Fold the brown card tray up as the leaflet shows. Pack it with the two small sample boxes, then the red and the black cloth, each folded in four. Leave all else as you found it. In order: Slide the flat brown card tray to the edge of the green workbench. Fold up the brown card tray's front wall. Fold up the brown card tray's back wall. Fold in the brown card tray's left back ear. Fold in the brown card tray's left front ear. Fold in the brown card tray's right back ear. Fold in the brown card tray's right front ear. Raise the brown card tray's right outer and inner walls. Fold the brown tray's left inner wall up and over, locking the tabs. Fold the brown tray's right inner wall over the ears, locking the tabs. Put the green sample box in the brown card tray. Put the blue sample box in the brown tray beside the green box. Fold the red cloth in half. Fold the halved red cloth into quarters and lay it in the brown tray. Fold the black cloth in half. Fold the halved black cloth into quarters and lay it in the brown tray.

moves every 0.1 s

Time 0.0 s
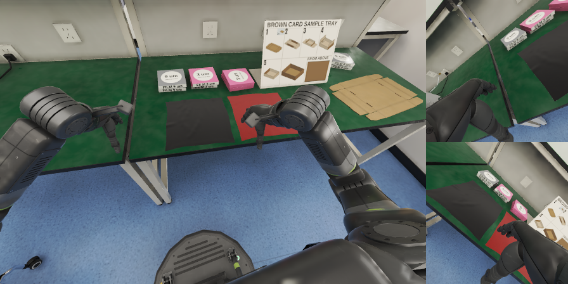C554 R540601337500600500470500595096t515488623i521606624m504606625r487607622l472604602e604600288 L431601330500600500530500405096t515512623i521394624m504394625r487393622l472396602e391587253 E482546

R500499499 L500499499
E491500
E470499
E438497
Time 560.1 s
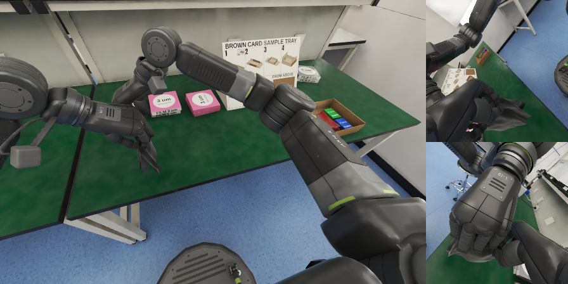C551 R453582332499600500403499477000t517544622i522558625m504558624r487553622l472555610e549558326 L458582314498598520403503477000t516457623i520442626m504443625r487448622l473446609e391579259 E483543

L503498499 B500485502
R504499500 B501479502
B501472502
B501465503
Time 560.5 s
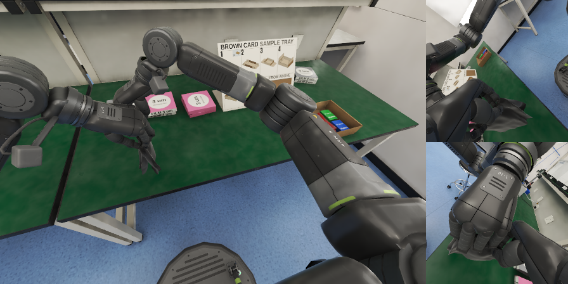C551 R453582333499600500403499477000t517544622i522558625m504558624r487553622l472555610e549558326 L458582314498598520403503477000t516457623i520442626m504443625r487448622l473446609e391579259 E483543

B501459504
B501454504
B501448505
B501443506
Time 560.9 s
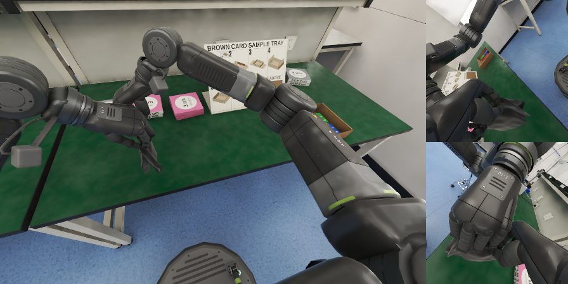C551 R453582332499600500403499477000t517544622i522558625m504558624r487553622l472555610e549558326 L458582314498598520403503477000t516457623i520442626m504443625r487448622l473446609e391579259 E483543

B501439506
B502435506
B502433506
B502429506
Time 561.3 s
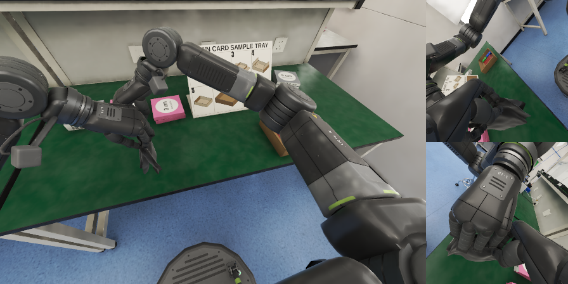C551 R453582332499600500403499477000t517544622i522559625m504558624r487553622l472555610e549558326 L458582314498598520403503477000t516457623i520442626m504443625r487448622l473446609e391579259 E483543

B502429507
L501499499 B502427507
B502425507
B502425507
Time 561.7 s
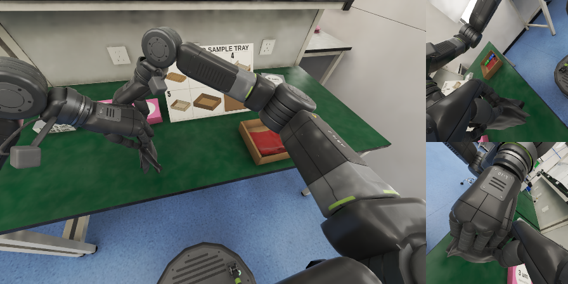C551 R453582332499600500403499477000t517544622i522559625m504558624r487553622l472555610e549558326 L458582314498598520403503477000t516457623i520442626m504443625r487448622l473446609e391579259 E483543

B502426507
B502427507
B502429507
B502431506
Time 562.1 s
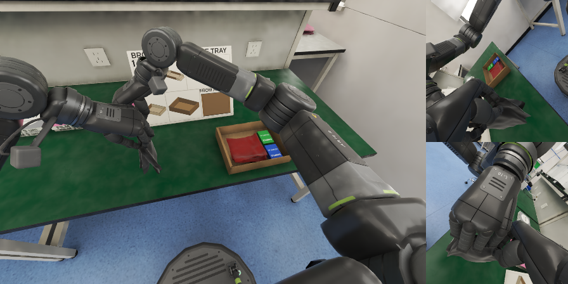C551 R453582332499600500403499477000t517544622i522559625m504558624r487553622l472555610e548558325 L457582314498598520403502477000t516457623i520442626m504443625r487448622l473446609e390579259 E483543

B501433506
B501438506
B501442506
B502447505
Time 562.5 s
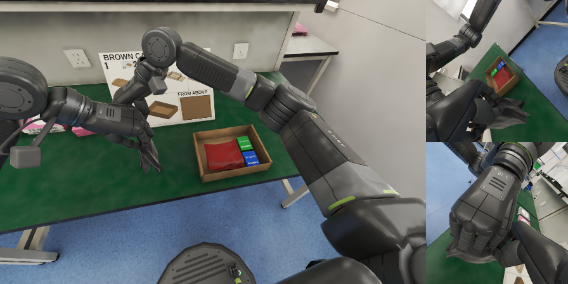C551 R453582332499600500403499477000t517544622i522559625m504558624r487553622l472555610e548558325 L458582314498598520403502477000t516457623i520442626m504443625r487448622l473446609e390579259 E483543

B501452504
B501458504
B501463504
B501470503
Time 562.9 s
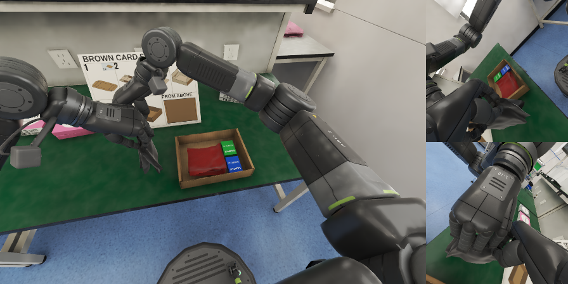C551 R453582332498600499403498477000t517544622i522559625m504558624r487553622l472555610e547558325 L457582314498598520403502477000t516457623i520442626m504443625r487448622l473446609e390579258 E483543

B501475502
B500482502
B500490501
hold
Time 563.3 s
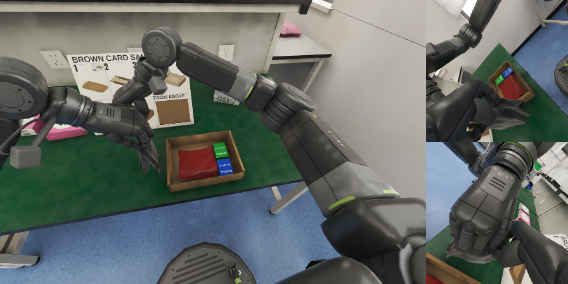C551 R453582332498600499403498477000t517544622i522559625m504558624r487553622l472555610e547558325 L457582314498598520403502477000t516457623i520442626m504443625r487448622l473446609e389579258 E483543

hold
hold
hold
hold
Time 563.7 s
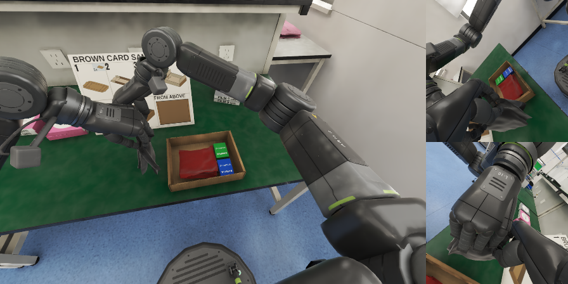C551 R453582332499600500403499477000t517544622i522559625m504558624r487553622l472555610e549558326 L458582314498598520403503477000t516457623i520442626m504443625r487448622l473446609e391579259 E483543

hold
hold
hold
hold
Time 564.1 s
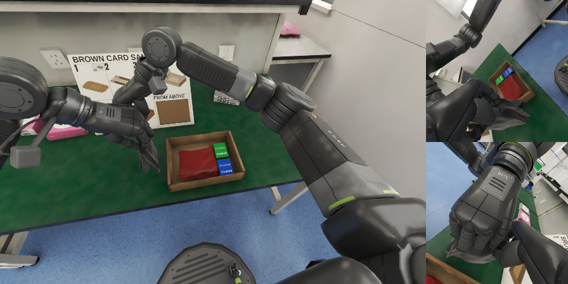C551 R453582332499600500403499477000t517544622i522559625m504558624r487553622l472555610e548558326 L458582314498598520403503477000t516457623i520442626m504443625r487448622l473446609e390579259 E483543

hold
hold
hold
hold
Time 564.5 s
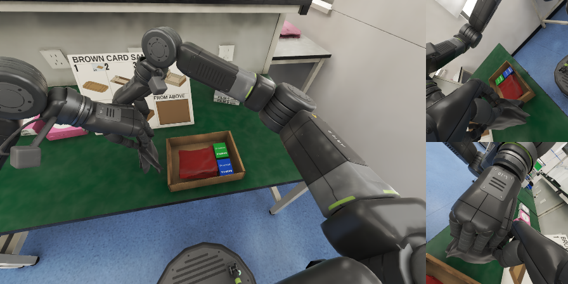C551 R453582332499600500403499477000t517544622i522559625m504558624r487553622l472555610e548558326 L458582314498598520403503477000t516457623i520442626m504443625r487448622l473446609e390579259 E483543

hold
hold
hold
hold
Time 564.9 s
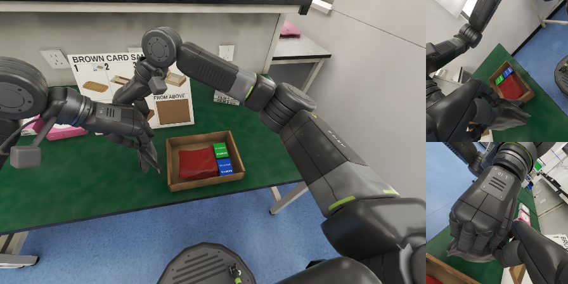C551 R453582332499600500403499477000t517544622i522559625m504558624r487553622l472555610e548558326 L458582314498598520403503477000t516457623i520442626m504443625r487448622l473446609e390579259 E483543

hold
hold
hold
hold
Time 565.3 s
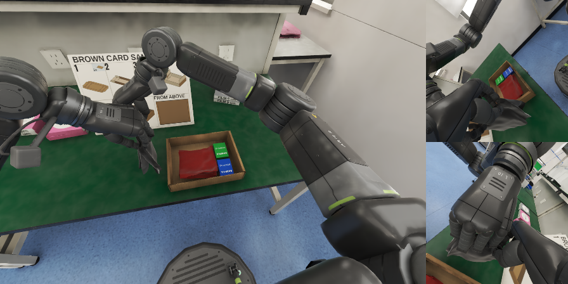C551 R453582332499600500403499477000t517544622i522559625m504558624r487553622l472555610e548558326 L458582314498598520403503477000t516457623i520442626m504443625r487448622l473446609e390579259 E483543

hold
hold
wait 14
R500502499 L500502499
R500505498 L500505499
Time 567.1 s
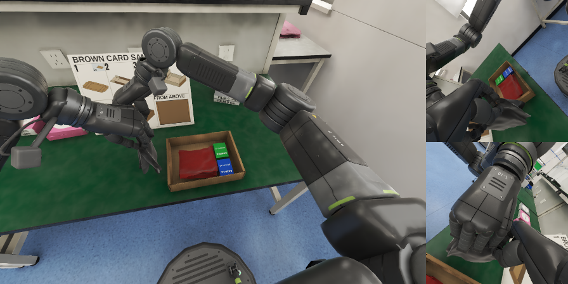C551 R453582332499600500403499477000t517544622i522559625m504558624r487553622l472555610e548558325 L457582314498598520403503477000t516457623i520442626m504443625r487448622l473446609e390579258 E483543

R500510498 L500510498
R500512498 L500512498
R500513498 L500513498
R501513498 L501513498
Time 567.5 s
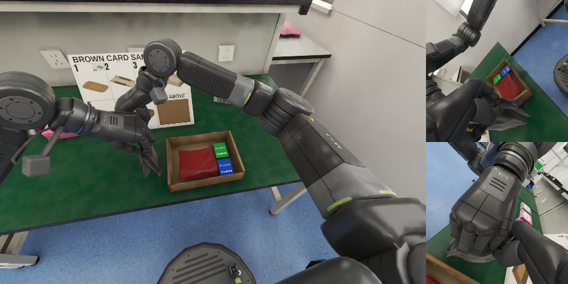C551 R452587332499600500403499477000t517544622i522559625m504558624r487553622l472555610e549561325 L457587314498598520403503477000t516457623i520442626m504443625r487448622l473446609e390582256 E483543

R504513499 L504513498
R507513500 L506513499
R509512500 L509512500
R511511501 L511511501
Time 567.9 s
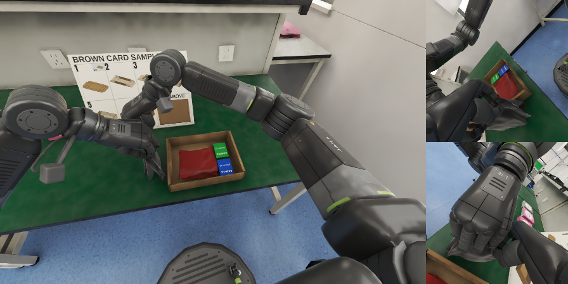C551 R455593332499600500403499477000t517544622i522559625m504558624r487553622l472555610e551564325 L459593314498598520403502477000t516457623i520442626m504443625r487448622l473446609e390585255 E483543

R512509501 L512509501
R512507501 L512507501
R512505501500500501500 L513505501500500501500
R513504501 L513504501
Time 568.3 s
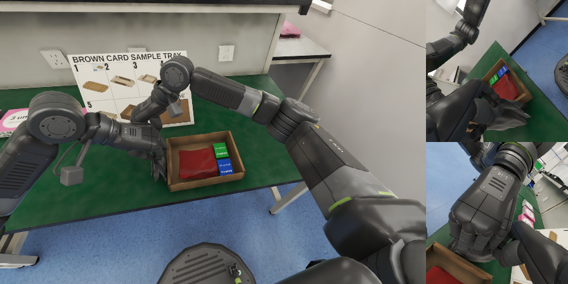C551 R459596333498600500403498477000t517544622i522559625m504558624r487553622l472555610e555567325 L464596314497598520403502477000t516457623i520442626m504443625r487448622l473446609e393587256 E483543

R515504502500500502500 L514503502500500502500
R515503502 L515503502
R515502502499500501500 L515503502500500502500
R515502502499500501500 L516503502
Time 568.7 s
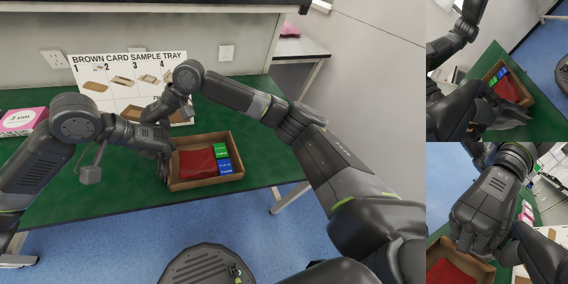C551 R464597334496600499403496478000t517544622i522559625m504558624r487553622l472555610e561569324 L469598315495598519403500477000t516457623i520442626m504443625r487448622l473446609e396587260 E483543

R516503503 L516502503500500501500
R516503503500500502500 L516503502500500501500
R516503502e516501498 L515503502
R515504502 L515503502500500501500
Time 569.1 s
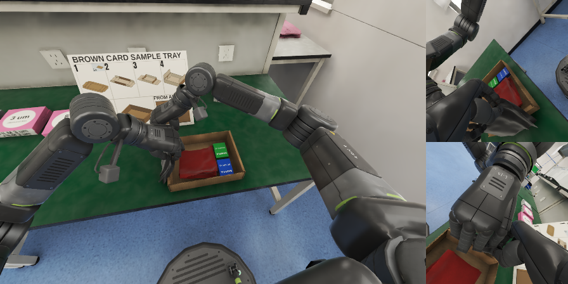C551 R470599335494600499403494478000t517544622i522559625m504558624r487553622l472555610e567570323 L475599317494598519403498477000t516457623i520442626m504443625r487448622l473446609e400588264 E483543

R514504502500500501500 L514504502500500502500
R513505502499500502500 L514505502
R513505502 L513505502500500502500
R514505502500500502500 L514505502
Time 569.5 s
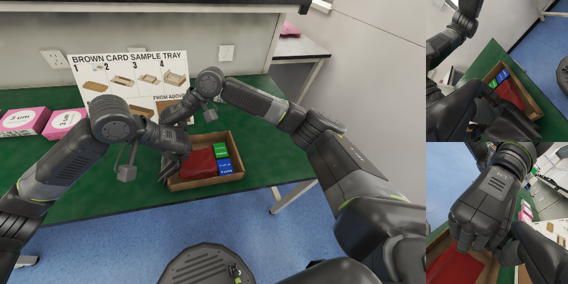C551 R476601336492600498403492478000t517544622i522559625m504558624r487553622l472555610e573572322 L480601318491598518403496477000t516457623i520442626m504443625r487448622l473446609e404588267 E483543

R513506502 L513506502500500502500
R513507502500500502500 L513507502
R513507502 L512507502500500502500
R513507502499500501500 L513506502
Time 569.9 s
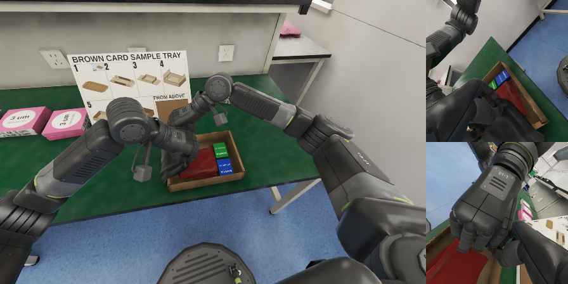C551 R481604337490599498403490478000t517544622i522559625m504558624r487553622l472555610e578574319 L485604319489598518403493477000t516457623i520442626m504443625r487448622l473446609e408589270 E483543

R512506502499500502500 L513506501500500502500
R512507502 L513506502
R513507502500500502500 L512507502499500502500
R513507502 L512507502
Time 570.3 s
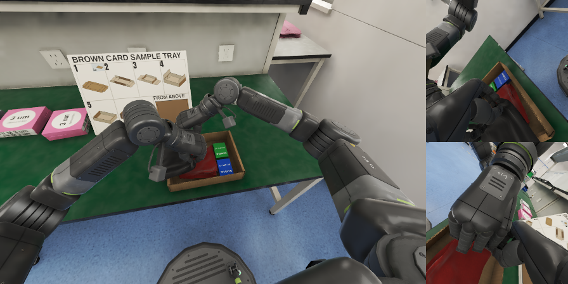C551 R486607338487599497403487478000t517544622i522559625m504558624r487553622l472555610e583576317 L490607320487598517403491477000t516457623i520442626m504443625r487448622l473446609e413589272 E483543

R512507501500500502500 L512507502500500502500
R512506502 L512507501500500502500
R512507502499500502500 L512507501500500502500
R512507502499500502500 L512507501500500502500
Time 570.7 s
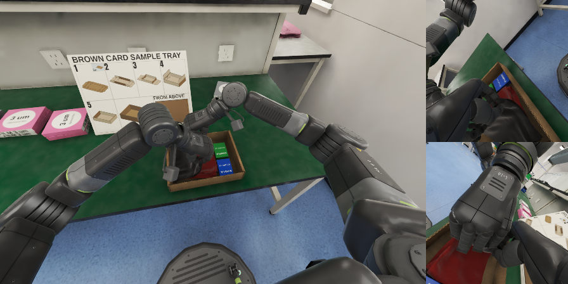C551 R490610340485599496404484478000t517544622i522559625m504558624r487553622l472555610e587578315 L495610321484597517403488477000t516457623i520442626m504443625r487448622l473446609e417590275 E483543

R512507502500500502500 L513507501500500502500
R512507501500500502500 L512507502
R512507501500500502500 L512507502500500502500
R512508501499500502500 L511507502
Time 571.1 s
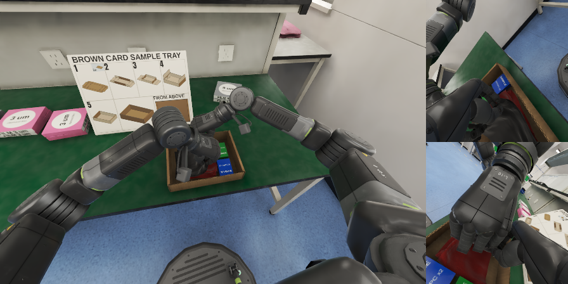C551 R495614340482598496404482478000t517544622i522559625m504558624r487553622l472555610e591580312 L500614322481597516404485477000t516457623i520442626m504443625r487448622l473446609e421590276 E483543

R512507502499500502500 L512507502500500502500
R512507502 L511507501500500502500
R509505502500500502500 L510506500
R506504500 L506504501500500501500
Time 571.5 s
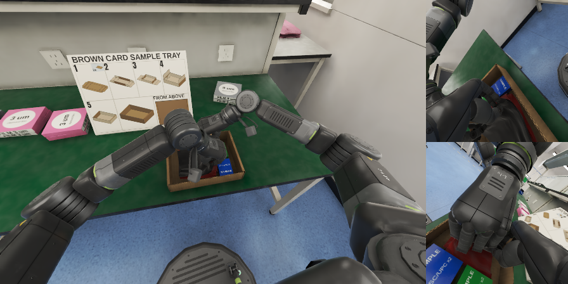C551 R499616341479598495405479478000t517544622i522559625m504558624r487553622l472555610e594581310 L504617323479596516404483477000t516457623i520442626m504443625r487448622l473446609e426590278 E483543

R503502500 L503502500
hold
hold
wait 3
R498499498 L499499499
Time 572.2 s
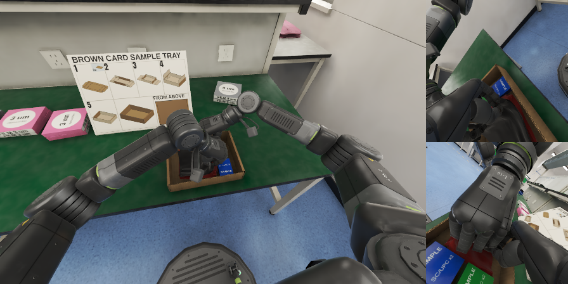C551 R500617342479598495405479478000t517544622i522559625m504558624r487553622l472555610e595582309 L504617323479596516404483477000t516457623i520442626m504443625r487448622l473446609e427591278 E483543

Re500497502 L498499499
hold
R500498499
hold
hold
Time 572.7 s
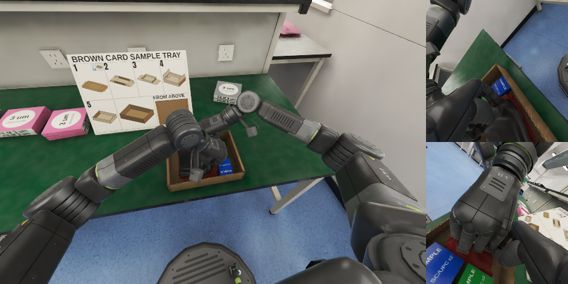C551 R499617341479598495405479478000t517544622i522559625m504558624r487553622l472555610e595580309 L504617323479596516404483477000t516457623i520442626m504443625r487448622l473446609e426591278 E483543

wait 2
R500500499 L501500499500500501500
R502502500500500502500 L502501499499500502500
R504503500500500503500 L503503499499500503500
R504504500499500503500 L503504500
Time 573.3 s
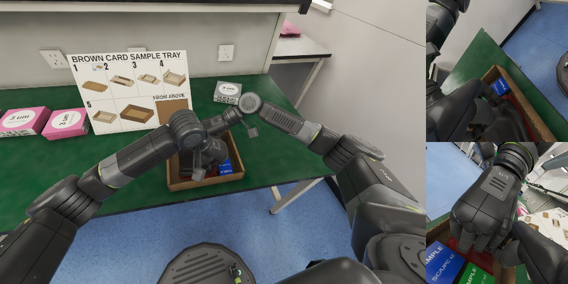C551 R500618341477597495405477478000t517544622i522559625m504558624r487553622l472555610e596581308 L505618323477596515405480477000t516457623i520442626m504443625r487448622l473446609e428590279 E483543

R503504500499500503500 L503504500500500503500
R502505500 L503504500500500503500
R502505500500500502500 L502505499500500503500
R502505499500500502500 L501505499500500502500
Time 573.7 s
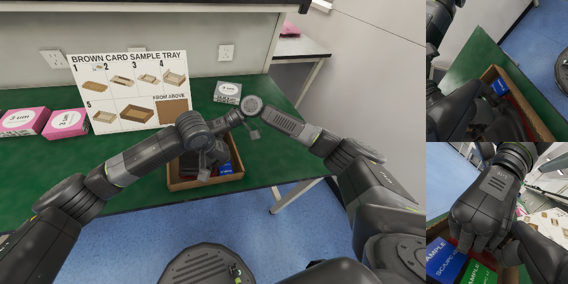C551 R501620342474596494406473479000t517544622i522559625m504558624r487553622l472555610e597583307 L506620324473595514405476477000t516457623i520442626m504443625r487448622l473446609e430590280 E483543

R501505499500500503500 L501505499500500502500
hold
hold
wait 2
R500499499t501516493i498487495m500495498r500502500l500502500 Lt500494498i500507498m501502499r500498500l500498500
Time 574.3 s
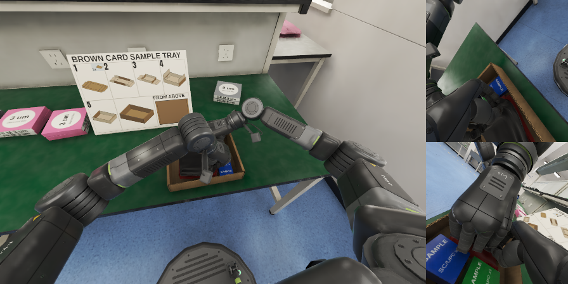C551 R501621342471596494407471479000t517544622i522559625m504558624r487553622l472555610e598584306 L506622324471595514406475477000t516457623i520442626m504443625r487448622l473446609e431590280 E483543

Rt499502499i499495498m500499500r500505500l500505500 Lt499503500i500502499m500499500r500495500l500494500
Rt499491502i499500500m500502501r500506500l500505499 Lt499509501i501499499m500497500r500493500l501494499
Rt499490502i500501500r500505500l500505500 Lt499509501i501498499r500494500l500494500
Rt499490503i500502501m500502501 Lt499507501
